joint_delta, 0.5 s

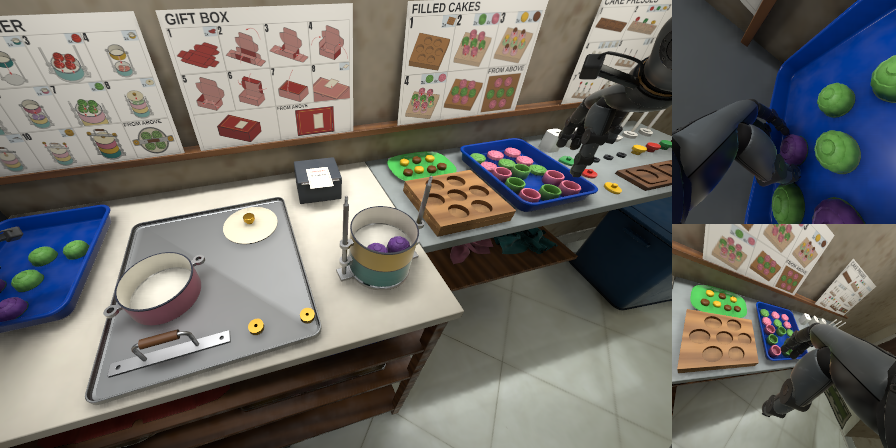R joints 77 114 -66 98 -92 70 -142, 521 -471 261, 0 0 -100, 86 -51 0, 80, tips 17 -1 124, 28 95 125, 6 95 125, -13 40 67. L joints 44 93 -69 86 51 -54 69, 550 659 29, -14 21 -97, -71 -70 -5, 32, tips 16 -13 124, 26 -79 125, 6 -43 75, -13 -40 67. Torso joints 572. Base. Head -7 43. Camera 132 -10 512, 72 -9 -69, -12 -99 0

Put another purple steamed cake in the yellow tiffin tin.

R500500500500500500500501t500500500i500500500m500500500r500500500 L496496499497494505506493t501495500i500505500m500500500r500500500 B500500500
